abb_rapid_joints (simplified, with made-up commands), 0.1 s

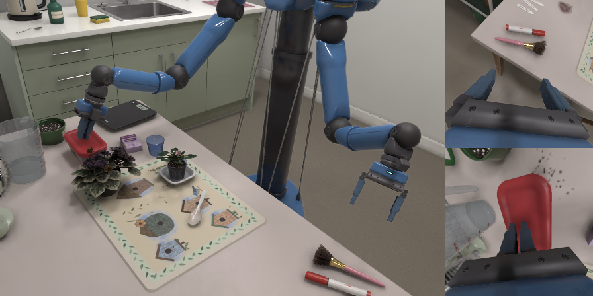R joints 12 44 67 -1 -85 -87, 749 -368 91, 42 -12 -90, -87 24 -44, 11. L joints 51 25 98 30 -97 148, 519 575 108, 62 -3 -78, 9 -99 11, 94. Torso joints 587. Camera 1389 632 760, -71 -46 -54, -57 82 5
T_ROB_R: MoveAbsJ [12.4,43.9,66.5,-1.4,-84.5,-87.2], v10, fine, tool0;
T_ROB_R: g_MoveTo 11.2;
T_ROB_L: MoveAbsJ [50.7,25.2,98.3,30.3,-97.0,147.9], v10, fine, tool0;
T_ROB_L: g_MoveTo 94.0;
Set_torso [586.5];

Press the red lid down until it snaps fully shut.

T_ROB_R: MoveAbsJ [12.3,43.9,66.2,-1.5,-84.2,-87.1], v30, fine, tool0;
T_ROB_R: g_MoveTo 8.2;
